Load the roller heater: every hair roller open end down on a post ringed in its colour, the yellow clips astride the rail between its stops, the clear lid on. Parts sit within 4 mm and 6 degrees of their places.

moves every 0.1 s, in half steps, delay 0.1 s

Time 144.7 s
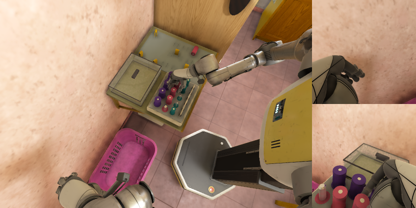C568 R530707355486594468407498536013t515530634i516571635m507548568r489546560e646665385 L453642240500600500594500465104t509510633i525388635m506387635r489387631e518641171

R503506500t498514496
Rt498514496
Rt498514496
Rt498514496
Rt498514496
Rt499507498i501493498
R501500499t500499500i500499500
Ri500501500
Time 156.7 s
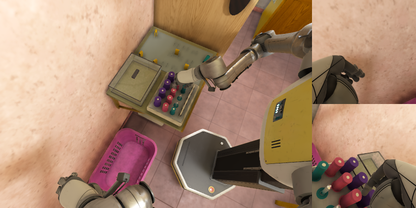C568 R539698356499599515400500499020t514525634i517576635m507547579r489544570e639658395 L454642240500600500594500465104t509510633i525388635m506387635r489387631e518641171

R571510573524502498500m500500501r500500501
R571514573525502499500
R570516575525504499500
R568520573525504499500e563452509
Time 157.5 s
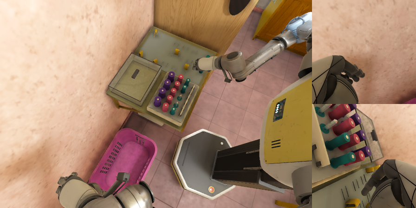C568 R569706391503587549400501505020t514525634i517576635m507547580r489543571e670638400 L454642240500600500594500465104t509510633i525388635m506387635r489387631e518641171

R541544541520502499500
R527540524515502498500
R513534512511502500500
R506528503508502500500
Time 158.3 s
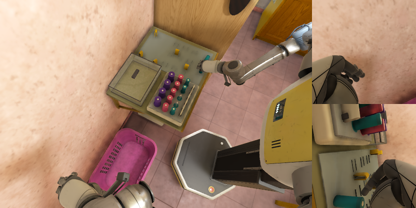C568 R579720402505576564400500508020t514525634i517576635m507547580r489543571e676642392 L453642240500600500594500465104t509510633i525388635m506387635r489387631e518641171

hold
hold
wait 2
R500502500t500503500i499497500
R500504500t501505500i500496500
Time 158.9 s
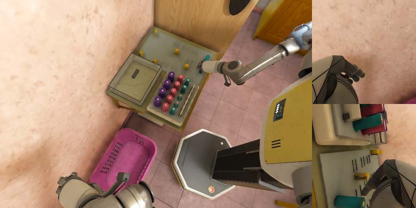C568 R579720401505577564400500508020t514525634i517576635m507547580r489543571e676642393 L454642240500600500594500465104t509510633i525388635m506387635r489387631e518641171

R501504499i500495500
Rt501504500i500495500
R503500500t501503500i500495500
Rt500503500i500495500
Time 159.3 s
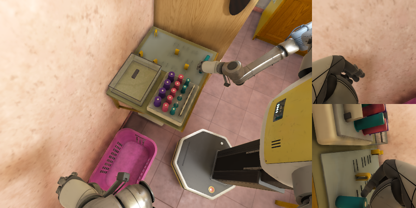C568 R579721401505577564400500508013t515530634i517571635m507547580r489543571e675642392 L454642240500600500594500465104t509510633i525388635m506387635r489387631e518641171

Rt500503500i500495500
R501498499t500502499i500497499
R501492499t500507498i501493498m500500498r500500498
R501484499t501512497i502489496m500500496r500500497
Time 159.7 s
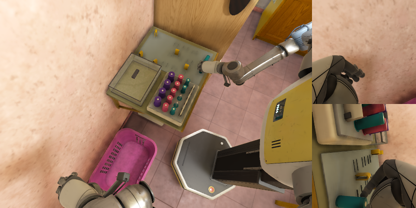C568 R579721401505577564400500508010t515531634i516568636m507547580r489543571e675642392 L454642240500600500594500465104t509510633i525388635m506387635r489387631e518641171

R501472499500498500500t501512497i502489496r500500497
R500460497t501511497i502490497m500500497r500500497
R497440489500496500500t500507499i500495499m500500497r500500497
R488426478500492500500t500505499i500496499m500500497r500500497e497470527
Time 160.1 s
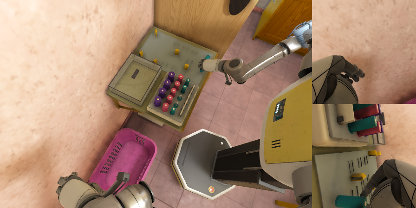C568 R579715401504577564400500507008t516532634i517567635m507547576r489543568e676639394 L454642240500600500594500465104t509510633i525388635m506387635r489387631e518641171

R477422463500490500500t500506499i500494499m500500497r500500497e485482525
R468426449501492501500t500507498i501493498m500500497r500501497e477506514
R461438439501492501500t500509498i501491498m500500497
R455450431500490500500t501510497i502490497m500501497r500501498
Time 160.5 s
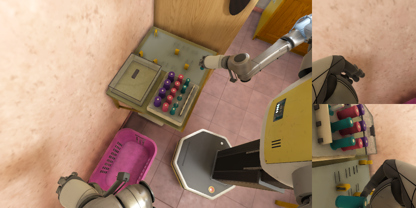C568 R574699394500577564400500500009t515532634i516567635m507547572r489544564e674636398 L454642241500600500594500465104t509510633i525388635m506387635r489387631e518641171

R450462424500490500500t501511497i502489497r500501498
R447470422500490500500t500510497i501491497m500501498e432574476
R447478419500490500500t500506499i500495499r500501499e424576471
R447486419500490500500t500505499m500500501r500501500e422574461
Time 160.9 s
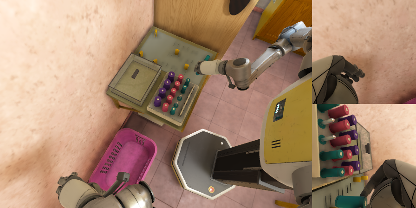C568 R562690378495577564400500493009t516532634i517567635m507548569r489545561e663650394 L454642240500600500594500465104t509510633i525388635m506387635r489387631e518641171

R447492419500490500500t500505499r500500501e420568454
R447496419500490500500t500505499i501494498m500500502r500500502e419562453
R447502419500490500500t500505499e419556450
R446506420497490500500e423548448
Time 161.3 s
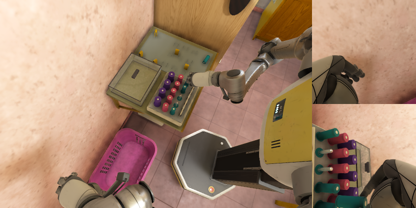C568 R550688360491576564401500485010t516532634i516568636m507548570r489546562e645665385 L453642240500600500594500465104t509510633i525388635m506387635r489387631e518641171

R449510423497490500500t500506498m500500501e430538449
R453512430499490501500t500508498i501493498e439528455
R464514445500490500500t500506499i501494499e453518468
R476516461500492500500t500507498i501493498m500500499r500500499e469510480
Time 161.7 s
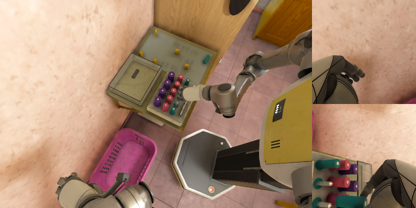C568 R538691342486576563402500478009t516532634i517567635m507548571r489546563e630674373 L453642240500600500594500465104t509510633i525388635m506387635r489387631e518641171

R489518479t500509498i501491498
R498518493497498500500t500507498i501493498m500500498r500500498
R503512500497498500500t500505499i501495499m499500500r500500499
R503502503t500505499r500500501
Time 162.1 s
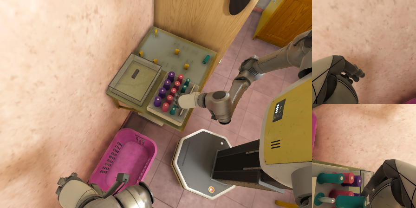C568 R534695337484576563403501475009t516532634i517567635m507548569r489546562e626676370 L453642240500600500594500465104t509510633i525388635m506387635r489387631e518641171

Rt500505499m500500502
Rt500505499
hold
R504502504500500506500
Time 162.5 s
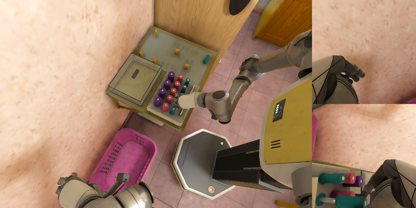C568 R534695337483577562403500474010t515532634i517568636m507548571r489546563e627675371 L453642240500600500594500465104t509510633i525388635m506387635r489387631e518641171

R506506505499500510500
R506514503500500508500
R504524501497500503500
R503526503489500498500
